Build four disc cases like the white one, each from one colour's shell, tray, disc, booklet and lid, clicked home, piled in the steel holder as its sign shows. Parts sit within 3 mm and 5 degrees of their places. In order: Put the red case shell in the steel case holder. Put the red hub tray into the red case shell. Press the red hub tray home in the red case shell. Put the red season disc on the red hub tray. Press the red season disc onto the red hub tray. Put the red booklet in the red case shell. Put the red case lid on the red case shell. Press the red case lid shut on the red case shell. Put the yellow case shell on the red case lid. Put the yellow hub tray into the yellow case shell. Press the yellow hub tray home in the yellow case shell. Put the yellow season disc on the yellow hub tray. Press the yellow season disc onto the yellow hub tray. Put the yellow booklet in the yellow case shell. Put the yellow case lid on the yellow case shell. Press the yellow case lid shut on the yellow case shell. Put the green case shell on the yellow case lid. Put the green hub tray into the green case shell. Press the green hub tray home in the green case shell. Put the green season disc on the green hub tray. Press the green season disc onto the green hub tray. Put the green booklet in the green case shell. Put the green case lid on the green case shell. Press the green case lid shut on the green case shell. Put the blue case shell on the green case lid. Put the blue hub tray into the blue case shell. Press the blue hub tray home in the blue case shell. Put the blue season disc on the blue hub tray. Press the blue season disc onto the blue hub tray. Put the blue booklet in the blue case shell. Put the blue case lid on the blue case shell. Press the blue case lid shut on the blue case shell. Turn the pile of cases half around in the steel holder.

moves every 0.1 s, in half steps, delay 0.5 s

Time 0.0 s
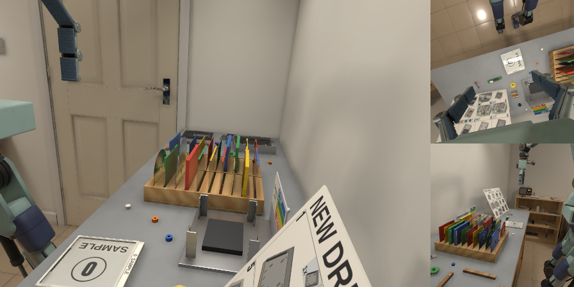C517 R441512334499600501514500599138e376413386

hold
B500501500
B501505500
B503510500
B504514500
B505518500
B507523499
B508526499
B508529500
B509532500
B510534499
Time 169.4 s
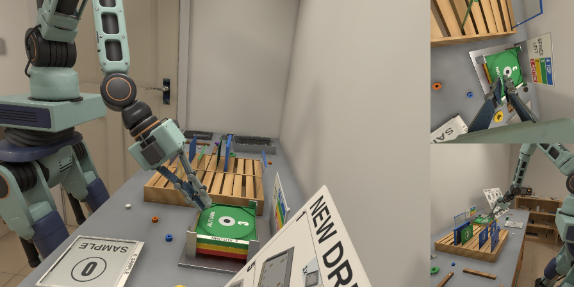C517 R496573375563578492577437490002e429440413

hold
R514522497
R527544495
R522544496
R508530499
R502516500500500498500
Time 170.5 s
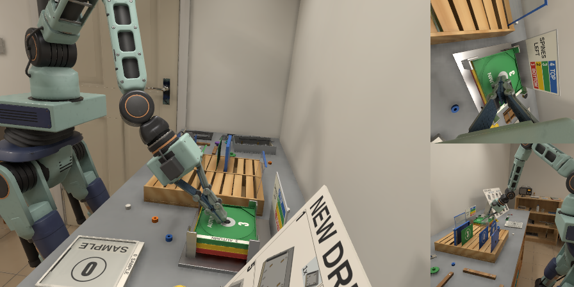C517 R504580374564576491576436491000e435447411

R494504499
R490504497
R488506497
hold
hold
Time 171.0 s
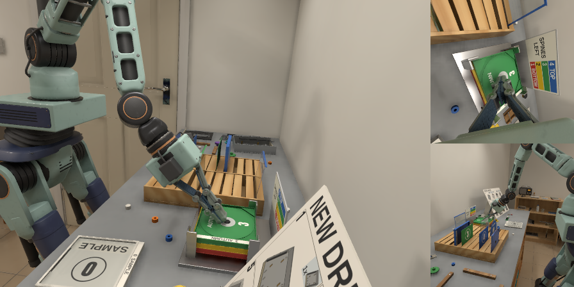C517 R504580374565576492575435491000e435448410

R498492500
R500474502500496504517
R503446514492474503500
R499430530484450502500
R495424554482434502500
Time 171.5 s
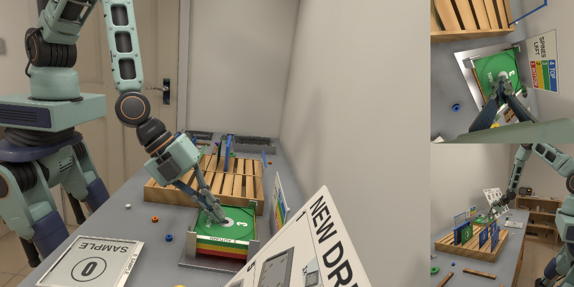C517 R503580374565576492575435491000e435447410

R495426572480426504500
R496432582477422506500
R496442584479422506500
R498452588479422506500
R498464586479424508500
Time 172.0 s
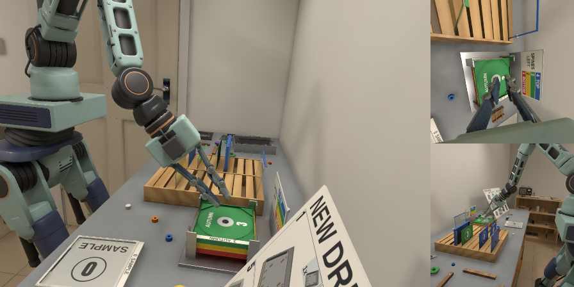C517 R503568378564577502576437515017e429440412

R497474590477424508500
R501484595477424506500
R503492597477424506500
R503498595477424506500
R505502591476424504500
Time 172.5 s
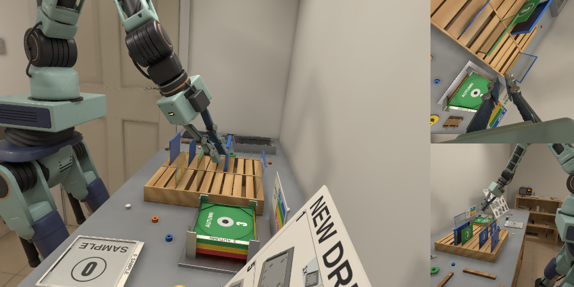C517 R502552401549583527546449573017e425430423

R505506591476424502500
R507506591476424500500
R508508587476426500500
R508510585476424498500
R508512579476424496500
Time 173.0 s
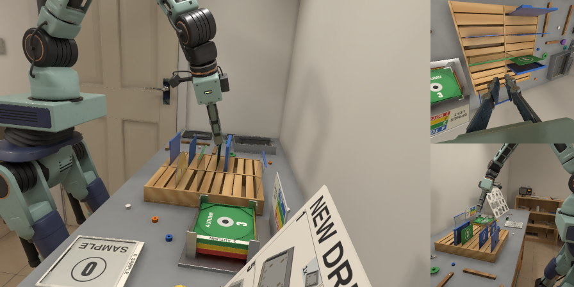C517 R503548426520592533485469594017e428428435

R507514569478424496500e513508553
R506514559478428496500
R506514539480438496500
R504512520484454496500
R501506508492474497500
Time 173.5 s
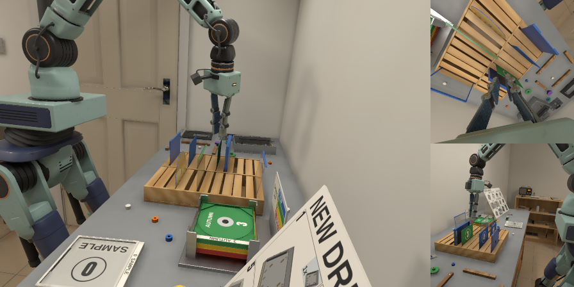C517 R505551449501598518424489564017e433429448

hold
hold
hold
R500516500
R500530500
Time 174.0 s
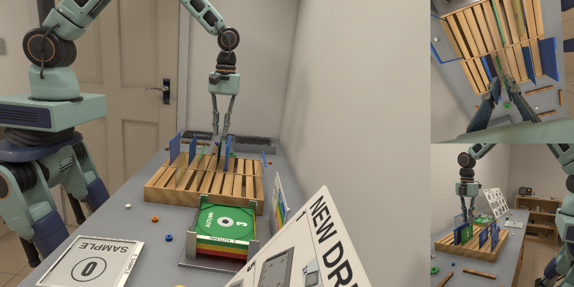C517 R506554461499600500401499514017e436431459

R500536500
R500532500
R500520500
R500508500500500500483
hold
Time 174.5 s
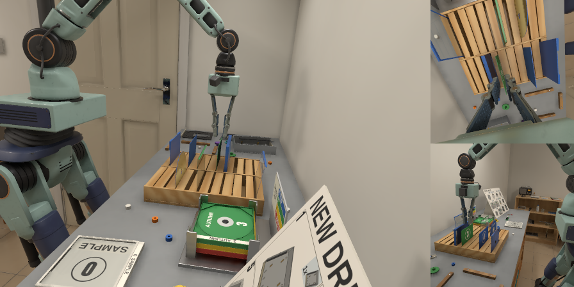C517 R506555461499600500401499513017e437432460

hold
R500500500
hold
hold
hold
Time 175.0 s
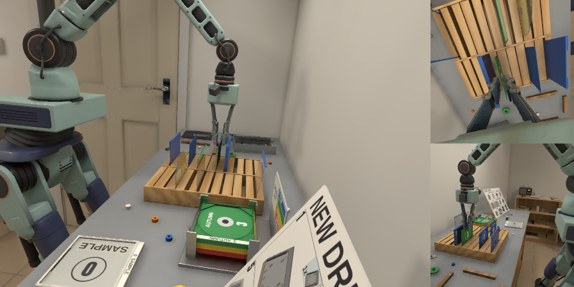C517 R506562461499600500401499513011e440435460

hold
R500466500
R500428500
R500392500
R500374498500502502500
R500376498504510502500
R499396494512524501500
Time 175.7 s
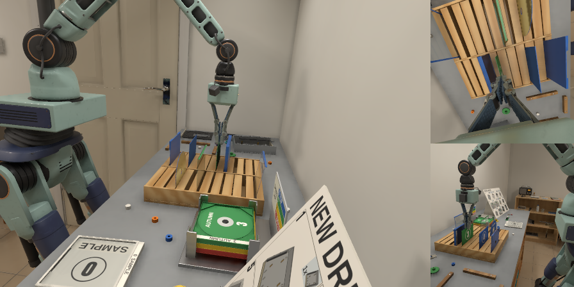C517 R506562461499600500401499513000e440435460

R492426481524546500500
R485454466534566499500
R481470452540576502500
R476478441542578502500
R476486435542574502500
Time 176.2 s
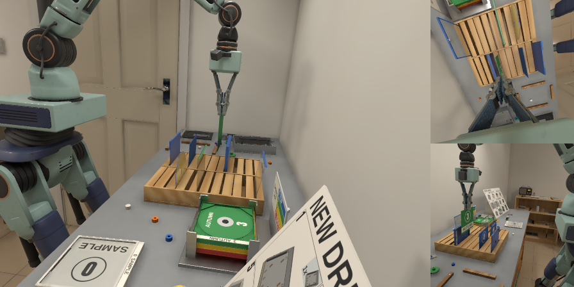C517 R506534461499600501401499516000e428425458

R476492431542574502500e471490469
R479500428542574502500
R483506426542574502500
R485510422542572500500
R486516416544574498500
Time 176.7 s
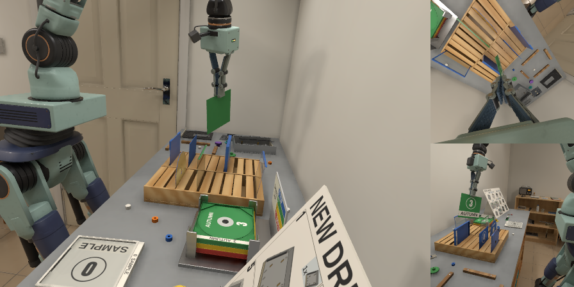C517 R502521451509595530427486567000e417419449

R488520414545574494500
R492524413543572494500
R493530409543572492500
R495534405543572490500
R495540401542572486500
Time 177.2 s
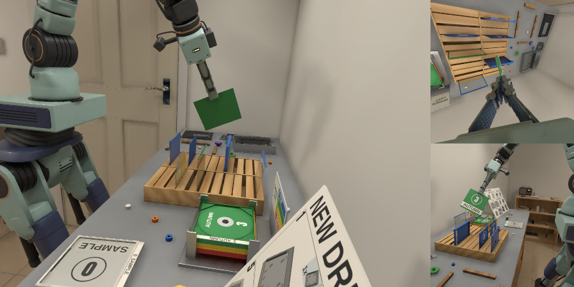C517 R497521431537578550485452587000e411417439

R496552395542572484500
R496568397536568481500
R495586403530564481500
R494606421522552484500
R496618441513542487500
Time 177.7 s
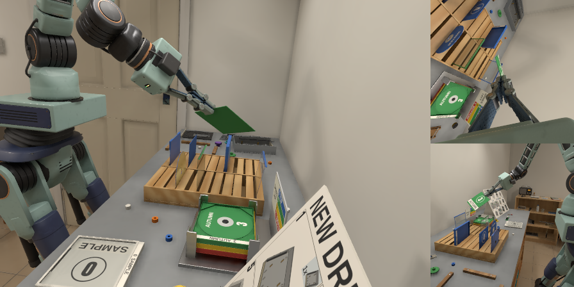C517 R494528407574555538531421552000e411421426

R499606468505528492500
R499586488500516496500
R502546498500506498500
hold
hold
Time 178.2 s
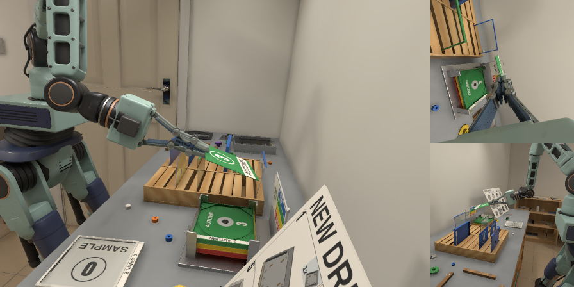C517 R492549380594534500534406503000e421441403

hold
R502500500500500500500
hold
R500506500498500496500
R500518502499500490500
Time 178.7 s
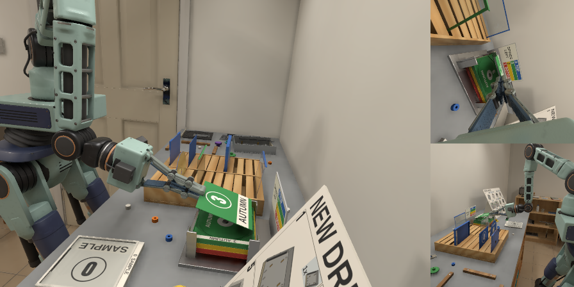C517 R491568375595530487530405496000e428459393

R498530500499500486500
R498540500499500490500
R500538500499500494500
R504526500
R502512500500500500510
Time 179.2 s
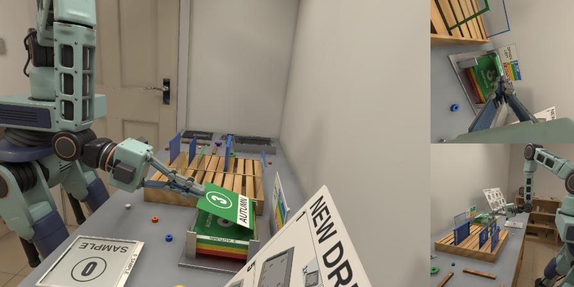C517 R492568376595528487528404497000e428460393

R502506500500500502508
hold
hold
R498498500501500508500
R498494498504500522500
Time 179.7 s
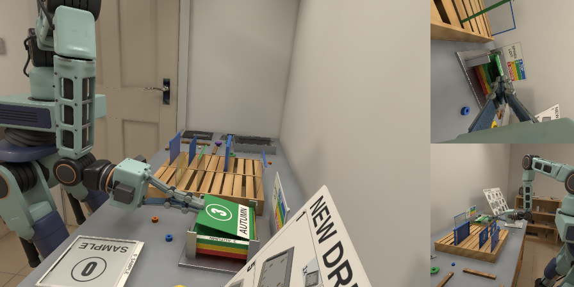C517 R492576376597521487521402498000e430474387

R500494498505500537500
R502494498506500545500
R504496498505500549500
R504498498505500549500
R506498499506500547500
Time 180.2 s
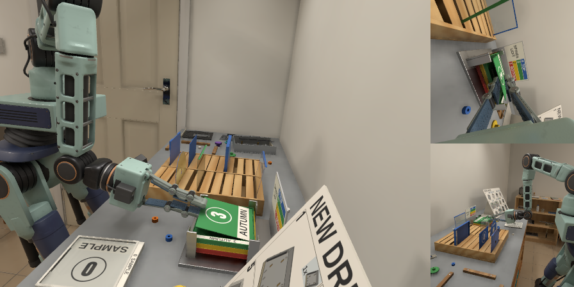C517 R492577376596526487526404497014e430472388

R504502498506500543500
R500504500503500530500
R496506502500500516500
R492508503
R490506501
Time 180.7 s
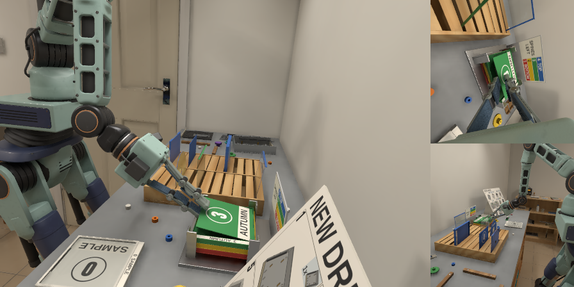C517 R493576375579560489559420493014e431449404

R490498501
R492484501
R512476497
R549478495
R559486494
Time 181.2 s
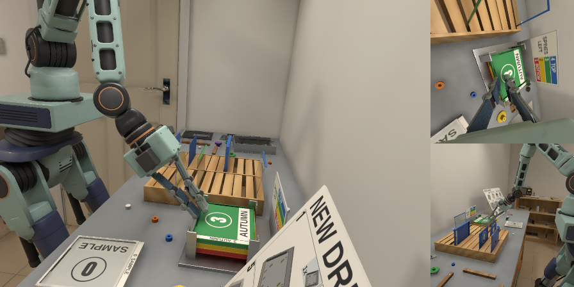C517 R492577375563577491576436491014e429442410

R530494497
hold
hold
hold
hold
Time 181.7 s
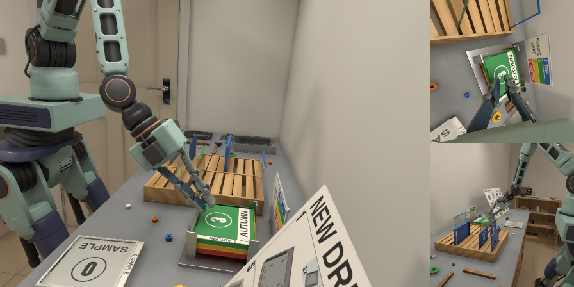C517 R498572375564577492576436491014e428440412

R499488508496482502504
R498472516490460503500
R495458530484442502500
R489452547480428504500
R486454557479422506500
R486460561479420506500
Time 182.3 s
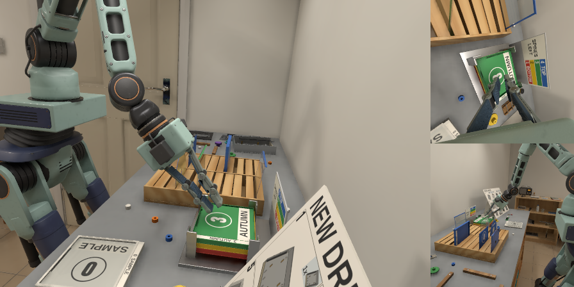C517 R499572374564577491576436491014e429440412

R488464559479422506500
R488466559477422506500
R489470555475422506500
R491474553476422504500
R493478552476422502500
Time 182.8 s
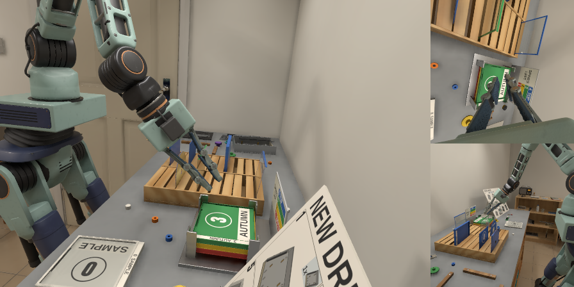C517 R498561384559579515569441543018e424434414

R493482552474424501500
R495486552474424501500
R495488552474422501500
R498494546474422501500
R498498544474426499500
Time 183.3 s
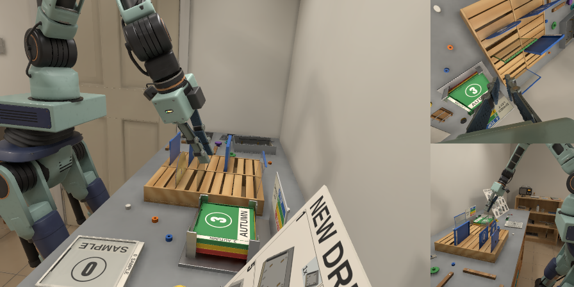C517 R494552400537587533520458589018e424430423

R500500544474424499500
R500502540474424499500
R501506534474424499500e508494541
R499508528476428500500e506496537
R502508518480438498500e503496526
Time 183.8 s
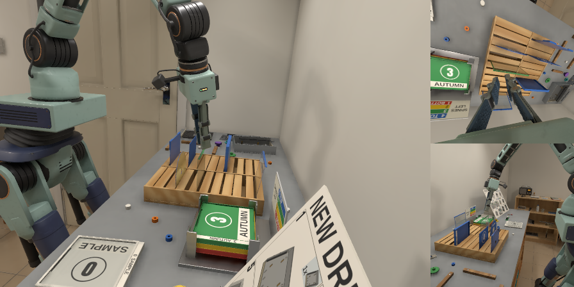C517 R493549412514595529459479589018e426428432

R501508510484452498500
R500506504492474499500
R500502502498492500500
hold
hold
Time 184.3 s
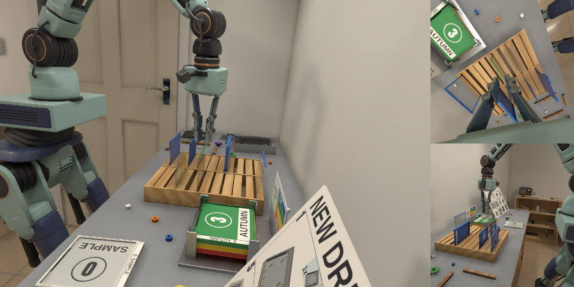C517 R493550423499600507406497535018e428426442

R500516502
R500532502
R500536502
R500530500
R500520500
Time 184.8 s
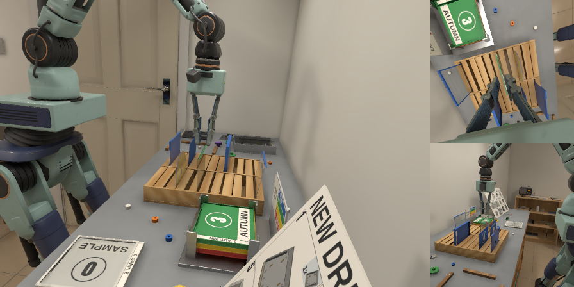C517 R493551424499600500401499513018e428426444

R500510500500500500482
R502504500
hold
R502500500
hold
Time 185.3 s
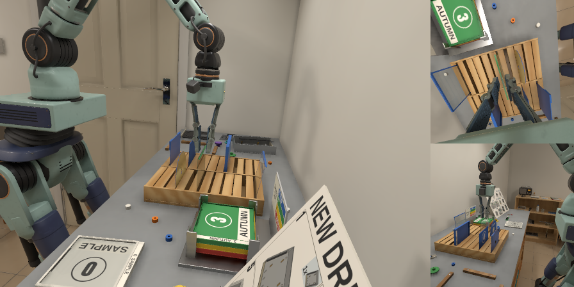C517 R493558425499600500401499513018e431428444

hold
hold
hold
R502464500
R502426498
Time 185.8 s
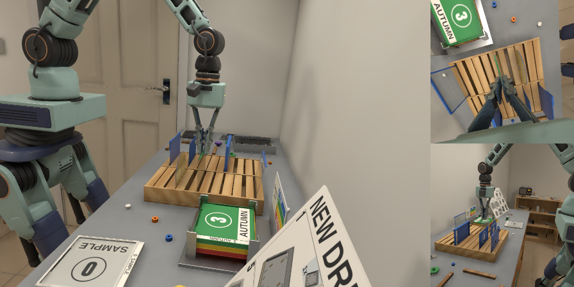C517 R493559425499600500401499513005e432429443

R500392498
R500378500500502500500
R498380500504510500500
R498394498512524499500
R493424491522548498500
R487454487532568497500
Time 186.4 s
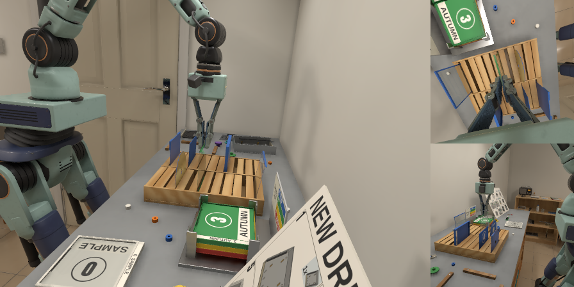C517 R494551425499600500401499513004e428426444

R484470480539576496500
R482476476539576496500
R485482472540574498500
R485490468542574498500
R487500465544574498500
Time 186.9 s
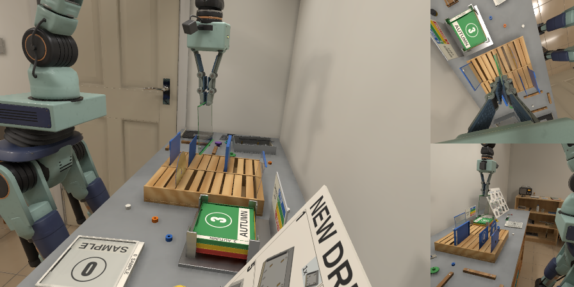C517 R493522424502600508405499533004e415418445

R490506463545574496500
R494510461545572496500
R494516457545572494500
R499522452545572494500e498508476
R501526450545570492500e505512472
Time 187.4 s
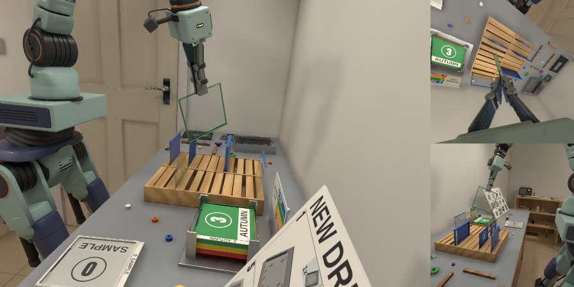C517 R489516419519592534444482581004e408416439

R503530448545570490500
R504536442545572490500
R506542436546572486500
R509552433544570484500
R509574429542566480500
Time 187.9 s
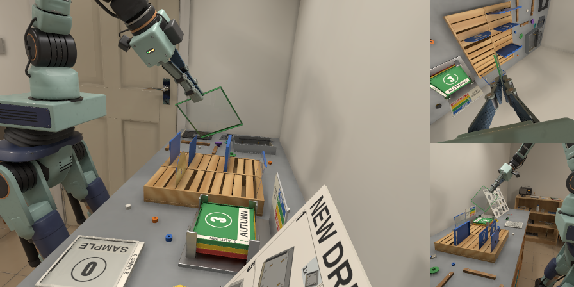C517 R487520406556570544509442581004e406417431

R509594431536562477500
R508616440524552476500
R506622460512536479500
R502608478504522482500
R503584492499512486500
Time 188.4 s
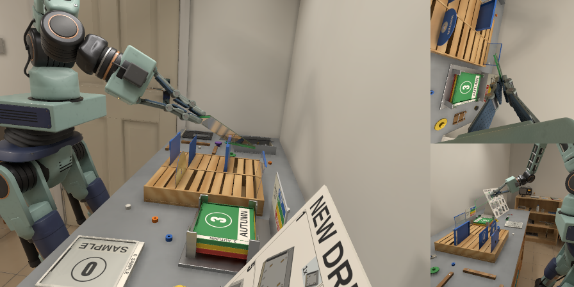C517 R488529392584549524539415536004e410424418

R502546500497506492500
R502514502498502498500
hold
hold
R504514500499500490500
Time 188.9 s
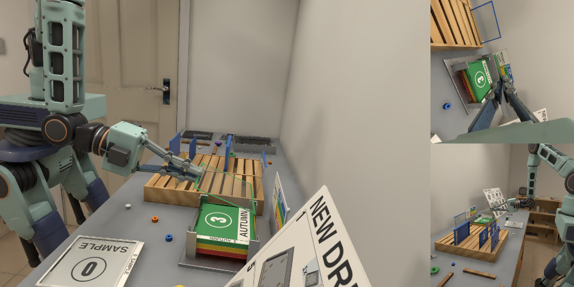C517 R489560376596527490526404497004e424454393

R506530499498500482500
R506542499500500484500
R504540500499500492500
R502528500
R502516498
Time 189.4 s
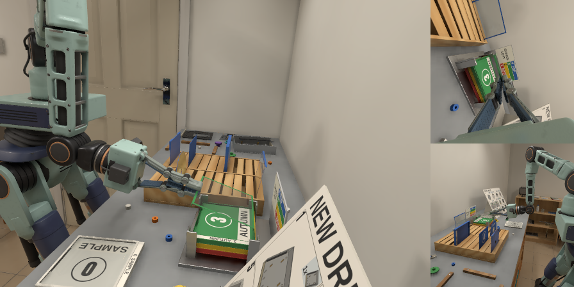C517 R490566376596523487523403498004e426462390

R502510500
R502506500
R500504500
R500502500500500500512
hold
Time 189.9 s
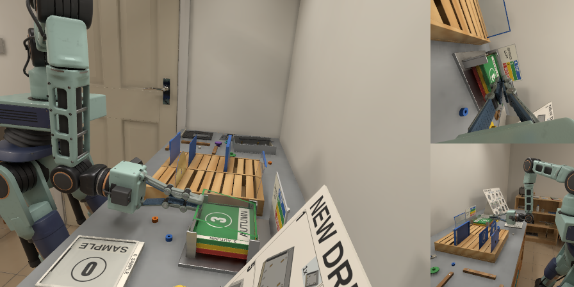C517 R491575376598513487513401499004e427478384

hold
hold
R500500500502498502500
R498496500502500518500
R498494500505500537500
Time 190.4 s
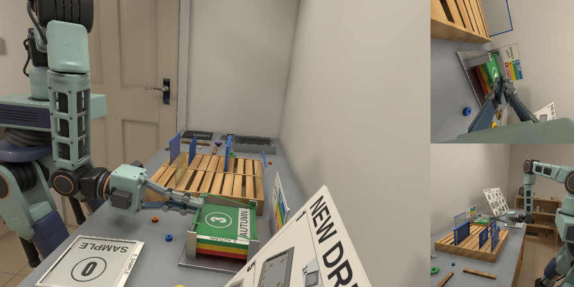C517 R491577376598513487513401499004e427480384

R500492500505500549500
R504494498507500557500
R506496499506500559500
R506496497507500557500
R506500499507500553500
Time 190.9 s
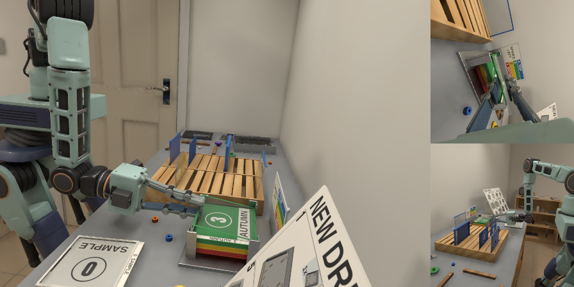C517 R491577376597519487518402498018e428476385

R506502499506500547500
R500506500501500526500
R494508499
R490510503502500502500
R490504503
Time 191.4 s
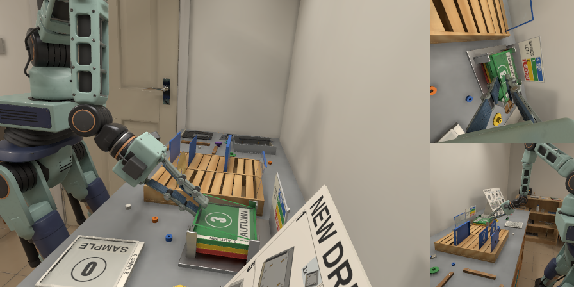C517 R492575376577563490563423493018e429446405

R492492501
R500480500500500498482
R535478495498500496500
R563484492499500494500e508508499
R551492497e507510495
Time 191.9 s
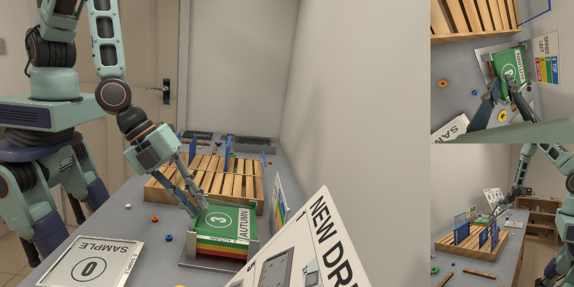C517 R491576375561579492578438491018e428441410

R518496498
R502498500500500498500
hold
hold
R498500500
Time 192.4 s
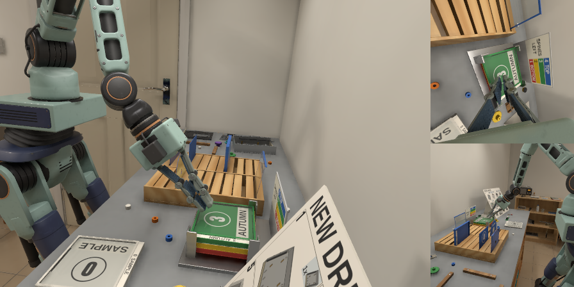C517 R495573375562578492577437491007e427440411

hold
hold
hold
R522518500
R542534500
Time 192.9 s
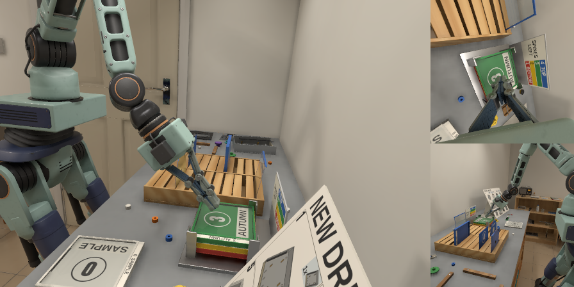C517 R500572375564577492576436491000e428440410

R536540501
R514534499
R502524498
R500526500
hold
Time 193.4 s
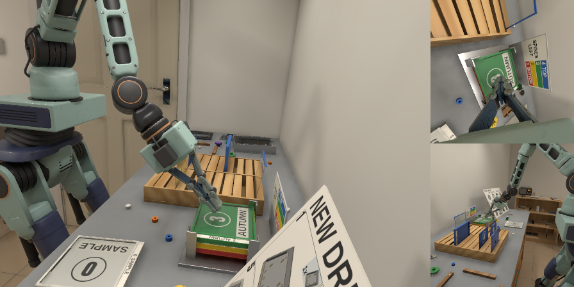C517 R502575375564577492576436491000e429442410

hold
R498514500
R494504499
R494502495
R493504491
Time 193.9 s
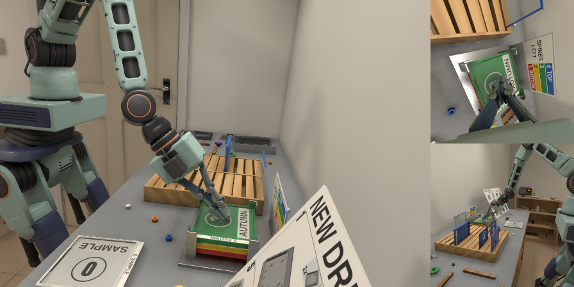C517 R506579375565576492575435492000e434448409

R495504491
hold
hold
R498490498
R500474502498498502521
R502450516490474499500
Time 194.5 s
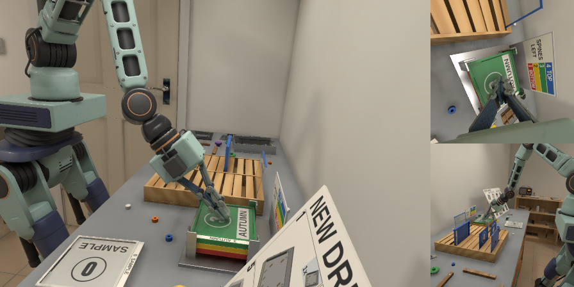C517 R506578374564576492576435491000e433447409

R503436532482448500500
R501428552478434500500
R503428573478426502500
R504432585476424502500
R504442585476424504500
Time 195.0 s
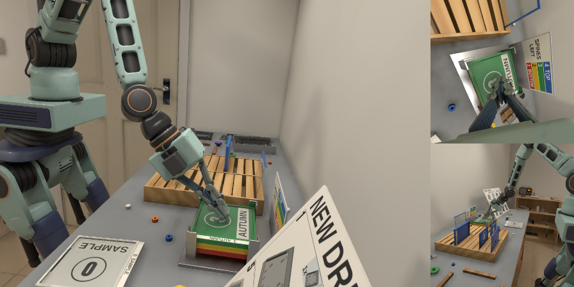C517 R506576374564577492576436492000e432445410

R503450589478422504500
R503460589477424506500
R503470589475424506500
R505482591475424506500
R507490593476424504500
